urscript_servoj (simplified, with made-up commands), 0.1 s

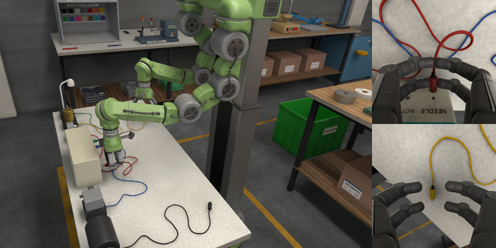R joints 4 -50 54 105 130 136 156, 305 -210 65, 3 1 -100, 86 -51 2, 32, tips 18 -24 131, 18 24 131, -18 24 131, -18 -24 131. L joints -3 0 48 54 134 129 51, 534 171 51, -1 0 -100, -6 100 0, 0, tips 19 6 130, 18 -6 132, -18 -13 130, -18 11 130. Torso joints 742. Base. Camera 657 1135 795, -35 -79 -50, -92 38 5
right: servoj([0.0640, -0.8798, 0.9347, 1.8384, 2.2605, 2.3720, 2.7278])
right: rq_move(190)
right: set_thumb([0.018, -0.024, 0.131])
right: set_index([0.018, 0.024, 0.131])
right: set_middle([-0.018, 0.024, 0.131])
right: set_ring([-0.018, -0.024, 0.131])
left: servoj([-0.0594, 0.0059, 0.8371, 0.9372, 2.3321, 2.2476, 0.8828])
left: rq_move(255)
left: set_thumb([0.019, 0.006, 0.130])
left: set_index([0.018, -0.006, 0.132])
left: set_middle([-0.018, -0.013, 0.130])
left: set_ring([-0.018, 0.011, 0.130])
set_torso([0.742])
set_base([0.000, 0.000, 0.0000])

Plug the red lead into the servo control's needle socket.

right: servoj([0.0822, -0.8734, 0.9017, 1.8372, 2.2662, 2.3581, 2.7705])
left: servoj([-0.0595, 0.0051, 0.8378, 0.9377, 2.3318, 2.2477, 0.8825])
left: set_thumb([0.019, -0.012, 0.116])
left: set_index([0.018, 0.023, 0.106])
left: set_middle([-0.018, 0.015, 0.110])
left: set_ring([-0.018, -0.015, 0.110])
